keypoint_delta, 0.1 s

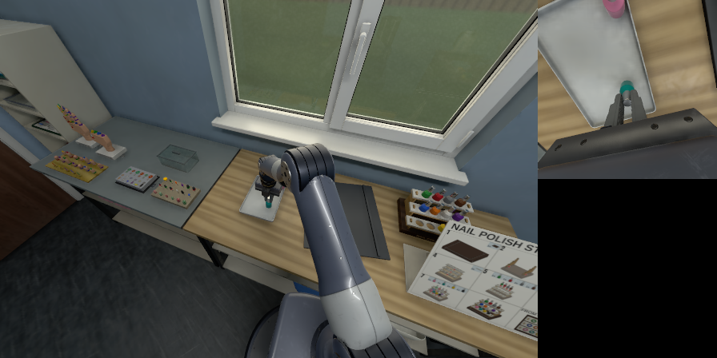R 0 745 531, 0 100 0, 93 0 -35, 14. Base. Camera 810, 0 75 66, 100 0 0

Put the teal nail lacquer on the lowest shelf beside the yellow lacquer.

R505474499504500500495500503
